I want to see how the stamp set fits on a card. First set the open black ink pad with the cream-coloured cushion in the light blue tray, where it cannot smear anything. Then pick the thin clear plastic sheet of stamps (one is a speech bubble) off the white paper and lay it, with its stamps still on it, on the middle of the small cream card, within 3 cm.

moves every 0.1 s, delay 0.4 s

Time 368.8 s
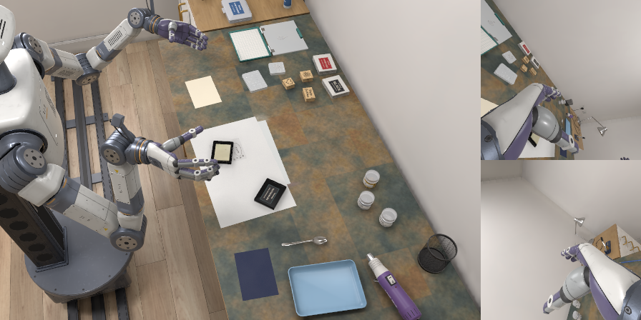C554 R480719414594491533532491406096t515488623i521606624m504606625r487607622l472604602e419808406 L458757554540483410411472466096t515512623i521394624m504394625r487393622l472396602e352811577

hold
Rm500498500
Ri498500500m500481499r500489501l500498501
Ri496500500m500456485r500458494l502476507
Ri495500500m502445462r502437467l506446496
Rm502460457r503450448l507440468
Ri498500500m502483470l505463455
Rl501490465
Rm500499494l500500486
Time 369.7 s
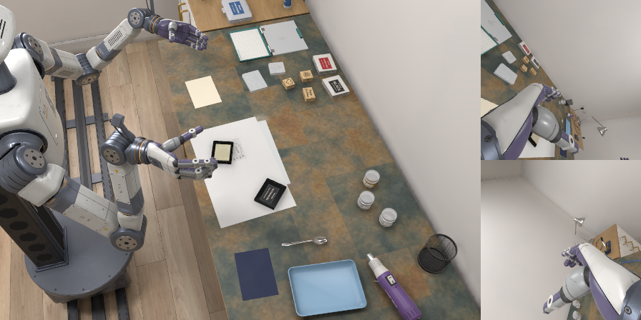C554 R480719414594491533532491406080t515488623i517606624m504560608r488561613l474576609e419808406 L458757554540483410411472466096t515512623i521394624m504394625r487393622l472396602e352811577

Rm500500495r500501495l500501494
hold
Li501500500r500511501l500502501
Li502500500m501500500r500542494l502524507
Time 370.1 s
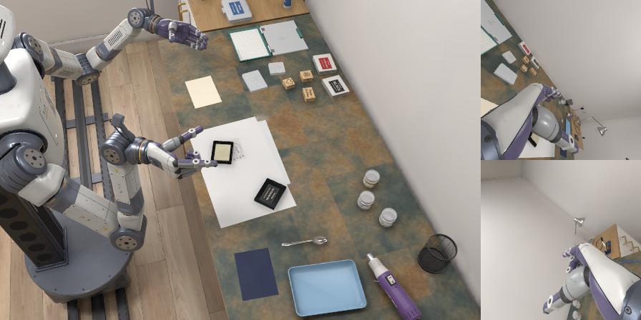C554 R480719414594491533532491406071t515488623i515605624m506543578r490539571l478539563e419808406 L458757554540483410411472466096t515512623i521394624m504394625r487393622l472396602e352811577

Li502500500m502500500r502563467l506554496
Lr503550448l507560468
Ll505537455
Ll501510465
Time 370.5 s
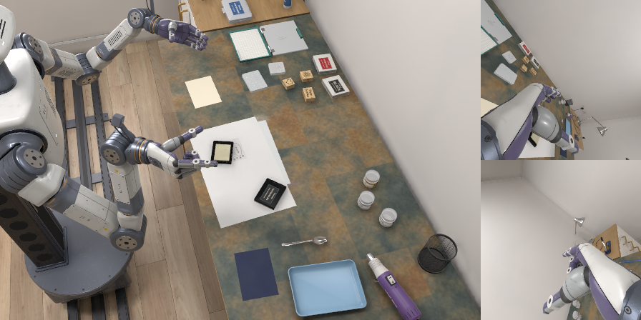C554 R480719414594491533532491406072t515488623i515606624m506543574r490540566l479539560e419808406 L458757554540483410411472466096t515512623i522395624m504394625r487411622l472403606e352811577

Ll500500486
Lr500499495l500499495
R503502505497499502500 Ll501500497
R508506513492497504500 Lr500500498
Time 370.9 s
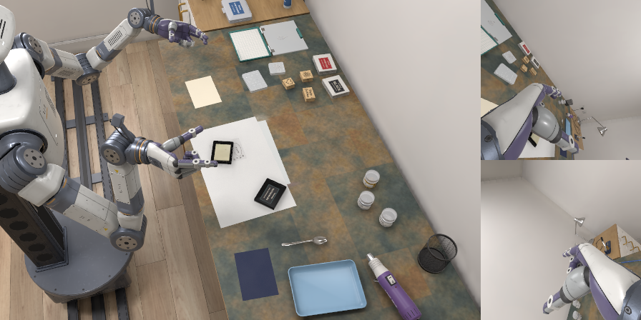C554 R480719414594491533532491406072t515488623i515606624m506543574r490540566l479539560e419808406 L458757554540483410411472466096t515512623i523394624m506394625r490461571l479462566e352811577

R514511523486494507500 Lr500500499l500500499
R518516531481491509500
R520520537477489510500e503493482
R520523540475488511500e504491481
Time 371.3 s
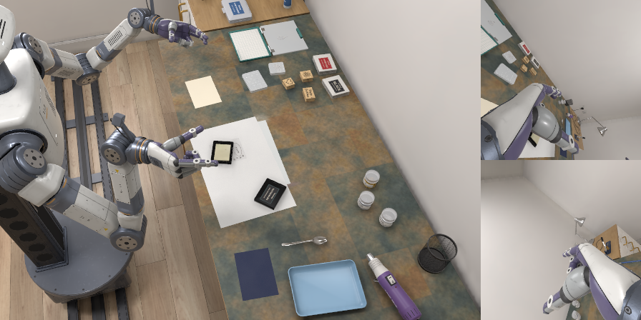C554 R481720416594494535534488407072t515488623i515606624m506543574r490540566l479539560e419807405 L458757554540483410411472466096t515512623i523394624m506394625r490460567l479461560e352811577

R518526540474487511500e504490481
R516527540474486510500e505489484
R514529539474486509500e505490485
R513530539474485508500e506489487
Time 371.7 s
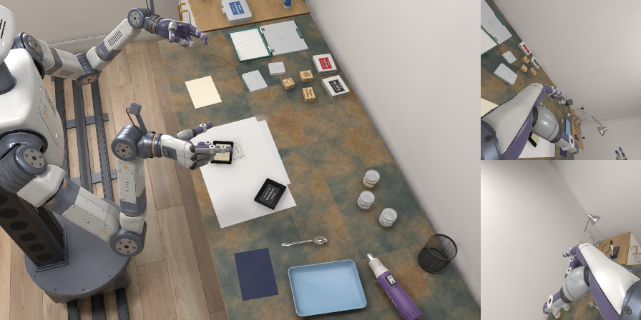C554 R488728430587518545549468419072t515488623i515606624m506543574r490540566l479539560e420805399 L458757554540483410411472466096t515512623i523394624m506394625r490460566l479461560e352811577

R510531538474485507500e506488488
R508533537474484507500
R506533536474483506500
R505534534475483505500
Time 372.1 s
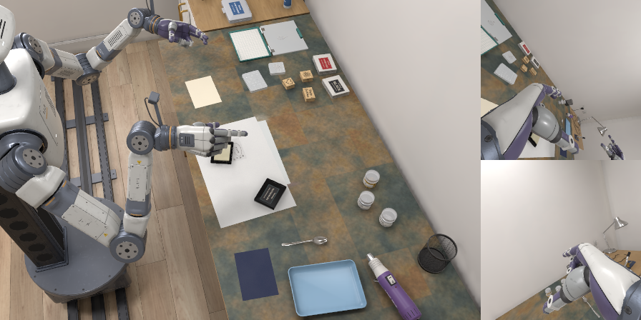C554 R494740446575545549566451444072t515488623i515606624m506543574r490540566l479539560e422801394 L458757554540483410411472466096t515512623i523394624m506394625r490460566l479461560e352811577

R503535533475482504500
R501536532476481504500
R499537530476481504500
R497537529477480503500
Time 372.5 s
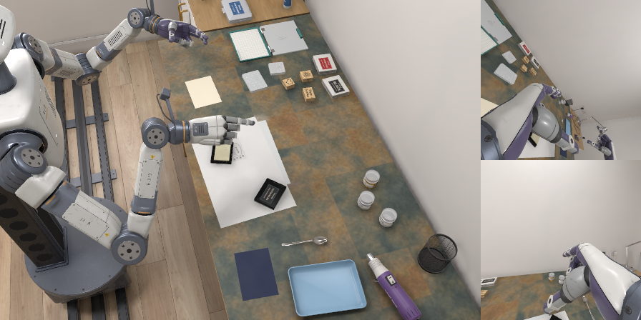C554 R496754460560567544580443479072t515488623i515606624m506543574r490540566l479539560e425796391 L458757554540483410411472466096t515512623i523394624m506394625r490460566l479461560e352811577

R496537527477480502500
R495538525478479502500
R494539524478478501500
R493539522479477501500
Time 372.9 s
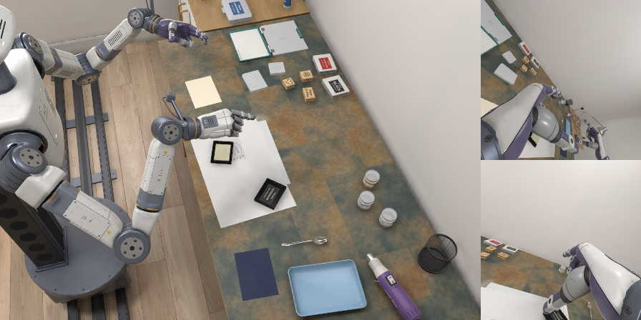C554 R496769471546583532583447518072t515488623i515606624m506543574r490540566l479539560e427793390 L458757554540483410411472466096t515512623i523394624m506394625r490460566l479461560e352811577

R493539520480477500500
R491539519481476500500
R490540518482476500500
R489540516482475500500e506492504
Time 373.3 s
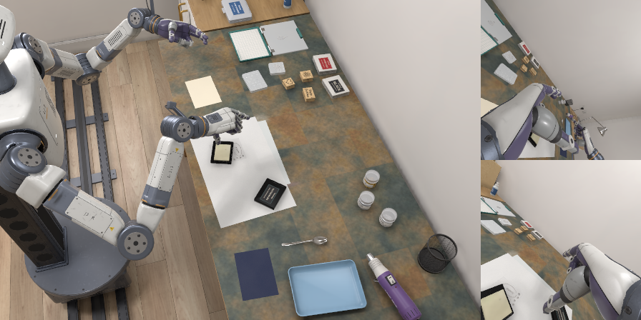C554 R493785480537591518573460555072t515488623i515606624m506543574r490540566l479539560e429790390 L458757554540483410411472466096t515512623i523394624m506394625r490460566l479461560e352811577

R489540514483475500500
R489538512485474499500
R489536511488476499500
R491530508490479499500
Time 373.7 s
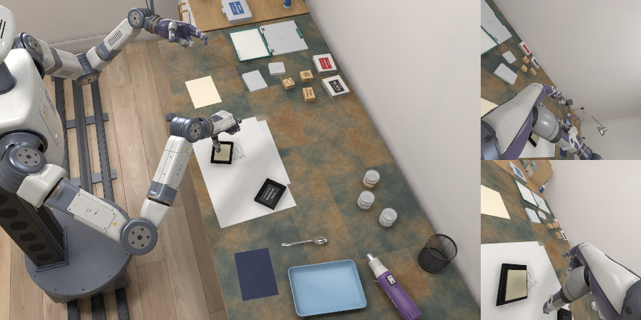C554 R489800487533594505550478583072t515488623i515606624m506543574r490540566l479539560e432787392 L458757554540483410411472466096t515512623i523394624m506394625r490460566l479461560e352811577

R492524506492483500500
R494518503494487500500
R496513502497492500500
R498506501
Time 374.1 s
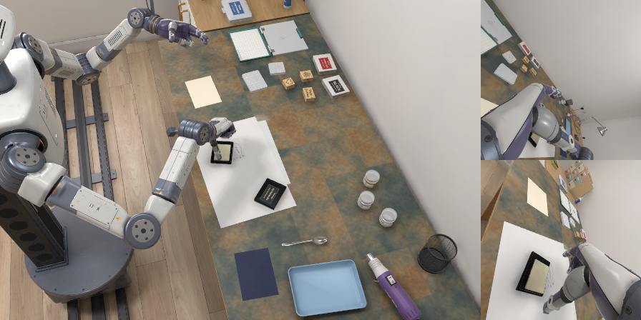C554 R485814491534594499521494598072t515488623i515606624m506543574r490540566l479539560e433786395 L458757554540483410411472466096t515512623i523394624m506394625r490460566l479461560e352811577

hold
R500500500500500500500
hold
hold
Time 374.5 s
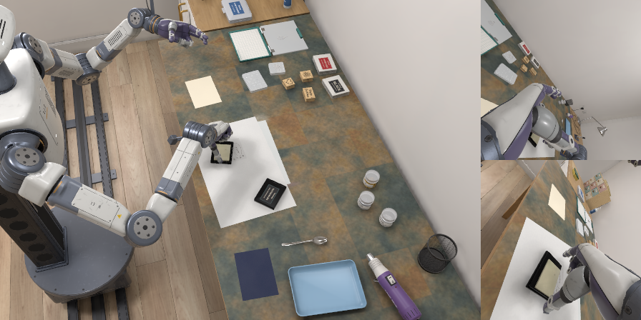C554 R484820492534594498508499600072t515488623i515606624m506543574r490540566l479539560e433786396 L458757554540483410411472466096t515512623i523394624m506394625r490460566l479461560e352811577

R500502501
R500504502499500500500
R500506503
R500506503
R500506502
R500506500
R500506500
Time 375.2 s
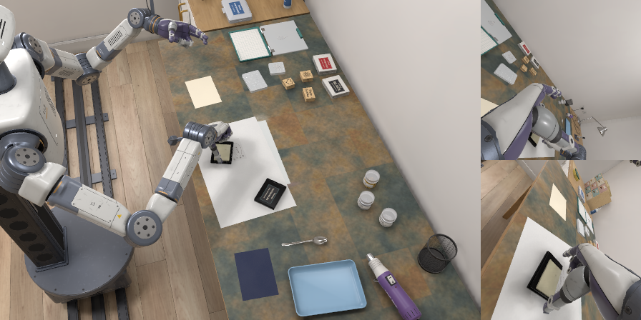C554 R484821492534594497508500600072t515488623i515606624m506543574r490540566l479539560e433787397 L458757554540483410411472466096t515512623i523394624m506394625r490460566l479461560e352811577

R500506500
R500506500
R500506500
R500506500
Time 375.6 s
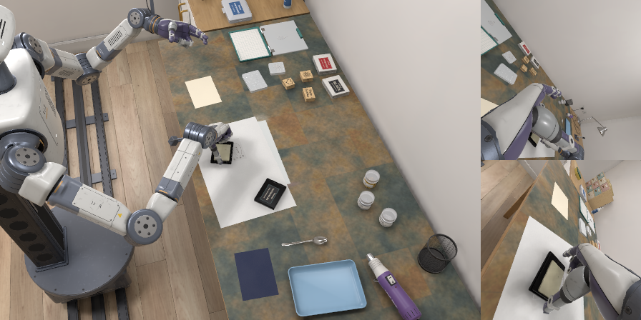C554 R484823493534594497508500600072t515488623i515606624m506543574r490540566l479539560e433788397 L458757554540483410411472466096t515512623i523394624m506394625r490460566l479461560e352811577

R500506500
R500505500
R500504500
hold
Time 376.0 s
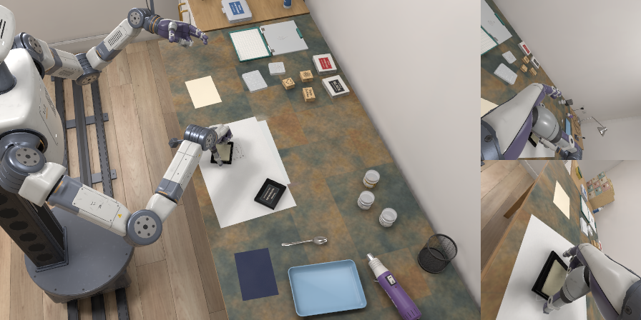C554 R484825493534594497508500600072t515488623i515606624m506543574r490540566l479539560e432789397 L458757554540483410411472466096t515512623i523394624m506394625r490460566l479461560e352811577

hold
hold
Rt500506502i500494502
Rt500512501i500489501
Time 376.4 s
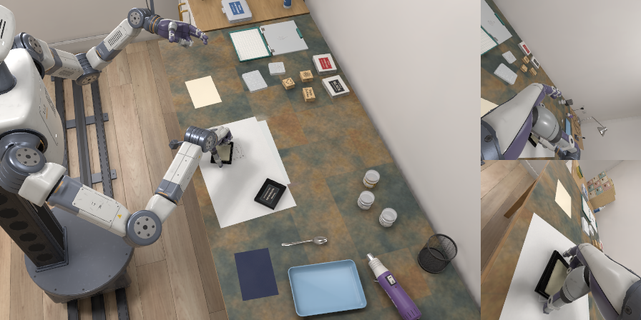C554 R484827493534594497508500600072t515488623i515606624m506543574r490540566l479539560e432789397 L458757554540483410411472466096t515512623i523394624m506394625r490460566l479461560e352811577

Rt500511501i500489501
Rt500505501i500495501
Rt500513502i500487502m500500497r500500497l500500498
Rt500522502i500478502l501500497
Ri501478502m500500497r500500497
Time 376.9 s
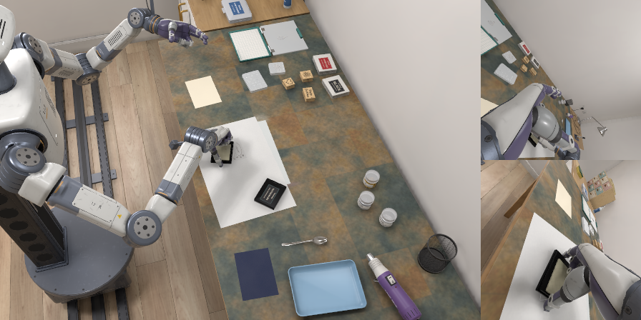C554 R484827493534594497508500600063t515494624i515600625m506543574r490540566l479539560e432789397 L458757554540483410411472466096t515512623i523394624m506394625r490460566l479461560e352811577

Rm500500497r500500497l501501497
Rm500500497r500500497
Rm500500497r500500497l500500498
Rm500500497r500500497l500500498
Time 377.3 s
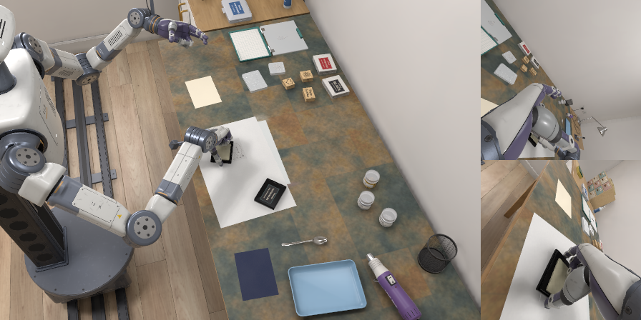C554 R484827493534594497508500600061t515495624i515598625m506543572r490540564l479539557e432789397 L458757554540483410411472466096t515512623i523394624m506394625r490460566l479461560e352811577

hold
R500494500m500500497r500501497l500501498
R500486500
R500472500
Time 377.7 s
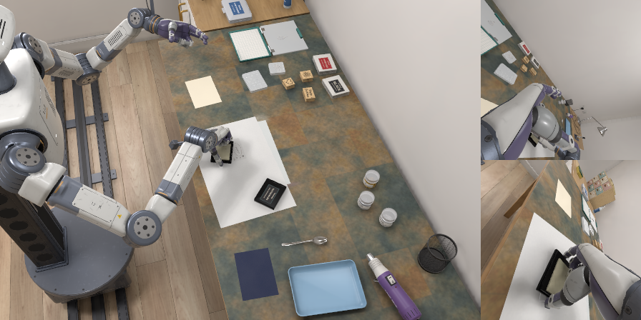C554 R484827493534594497508500600061t515495624i515598625m506544567r490540560l479540554e432789397 L458757554540483410411472466096t515512623i523394624m506394625r490460566l479461560e352811577

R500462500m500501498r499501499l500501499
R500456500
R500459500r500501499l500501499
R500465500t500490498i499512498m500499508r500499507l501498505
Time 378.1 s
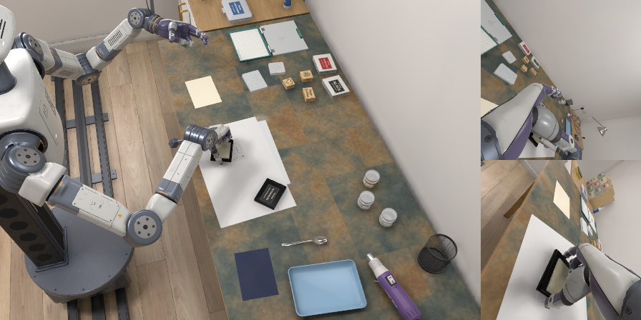C554 R484822493534594497508500600061t515495624i515598625m506544565r490541557l479541552e433787397 L458757554540483410411472466096t515512623i523394624m506394625r490460566l479461560e352811577

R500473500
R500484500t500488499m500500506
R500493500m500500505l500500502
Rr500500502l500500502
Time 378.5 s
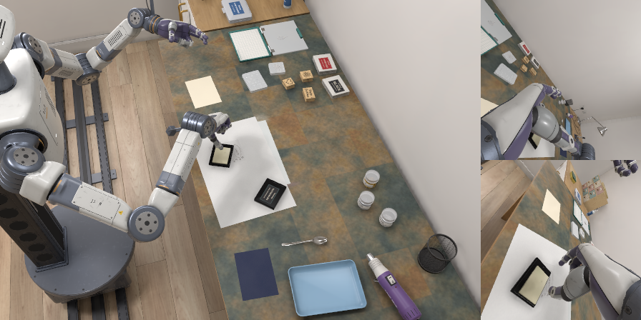C554 R484806493535594497508500600035t515512626i516581627m506544565r490541558l478541552e436781397 L458757554540483410411472466096t515512623i523394624m506394625r490460566l479461560e352811577

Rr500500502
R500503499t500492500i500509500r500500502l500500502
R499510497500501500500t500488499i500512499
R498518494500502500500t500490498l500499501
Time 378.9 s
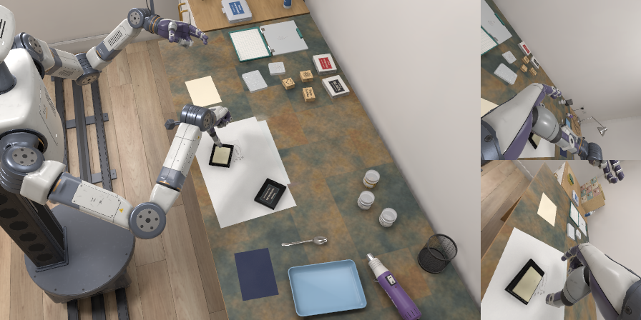C554 R484802493534594497508500600053t515500625i515593625m506543574r490540564l479540558e437779398 L458757554540483410411472466096t515512623i523394624m506394625r490460566l479461560e352811577

R497525491500504500500
R498528490500504500500
R498528492500504500500
R499525495501503500500
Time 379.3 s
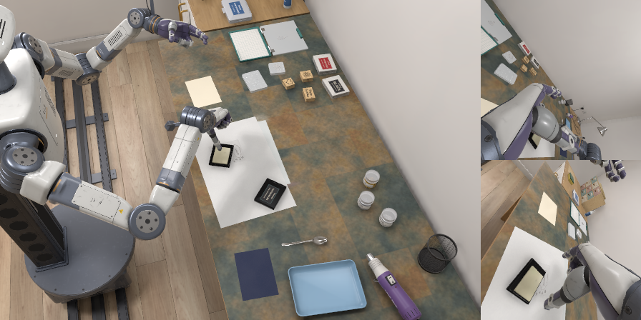C554 R483806492534594496509500600069t515490624i515604624m506543574r490540566l478539559e436781397 L458757554540483410411472466096t515512623i523394624m506394625r490460566l479461560e352811577

R499520498500502500500
R499514499500501500500
R500507500
hold
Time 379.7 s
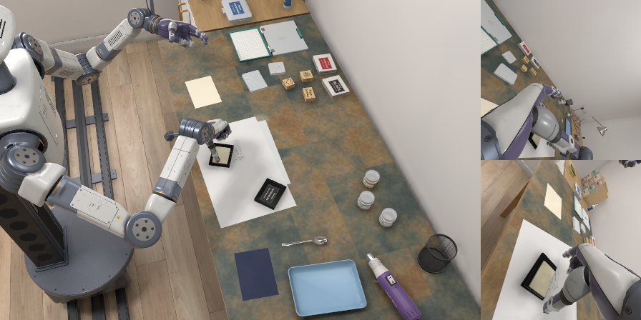C554 R483816488534594495515500599071t515488623i515604624m506543574r490540566l478539560e433786393 L458757554540483410411472466096t515512623i523394624m506394625r490460566l479461560e352811577

hold
hold
hold
hold
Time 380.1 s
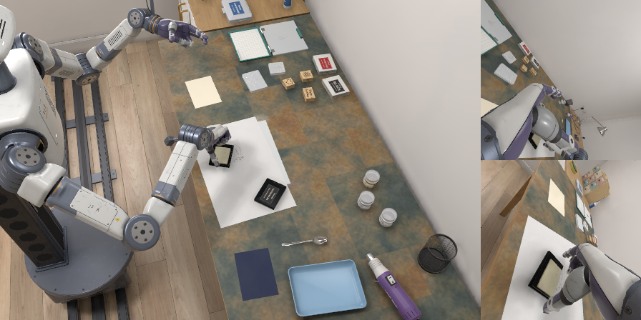C554 R483820488534594495515500599071t515488623i515604624m506543574r490540566l478539560e432787393 L458757554540483410411472466096t515512623i523394624m506394625r490460566l479461560e352811577

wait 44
R501501501500501500500
R502503502
R502504503
R502505503
R502504503
R502504503
R501504502
R500505501
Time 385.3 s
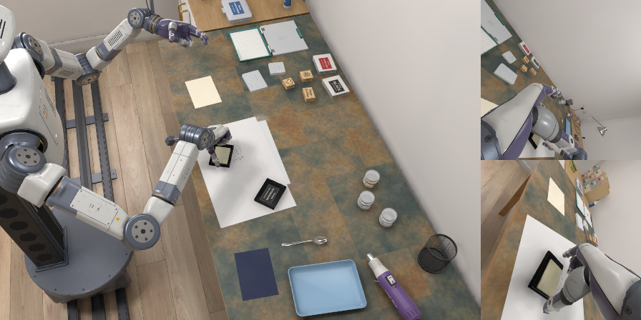C554 R483821489534594494516500599071t515488623i515604624m506543574r490540566l478539560e432788394 L458757554540483410411472466096t515512623i523394624m506394625r490460566l479461560e352811577

R500506500
R500505500
R500506500
R500506500
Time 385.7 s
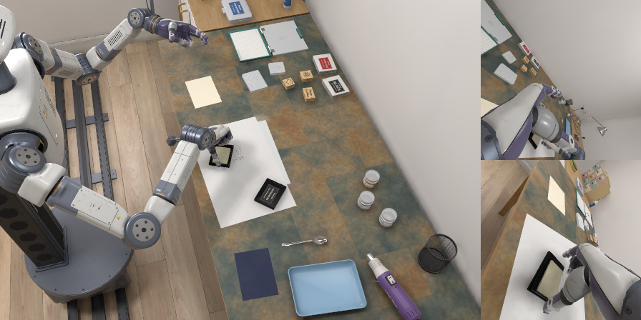C554 R484822490534594494516500599071t515488623i515604624m506543574r490540566l478539560e432789395 L458757554540483410411472466096t515512623i523394624m506394625r490460566l479461560e352811577

R500506500
R500505500
R500505500
R500504500
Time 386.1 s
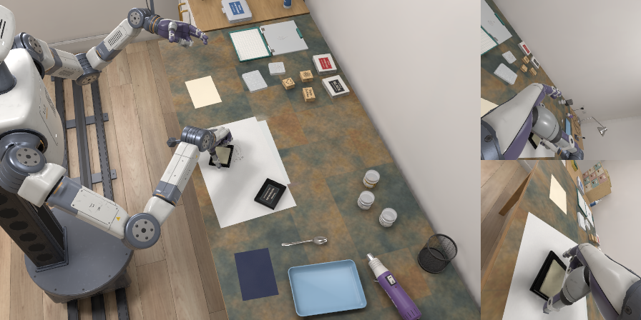C554 R484825490534594494516500599071t515488623i515604624m506543574r490540566l478539560e431789395 L458757554540483410411472466096t515512623i523394624m506394625r490460566l479461560e352811577

R500503500
hold
hold
hold
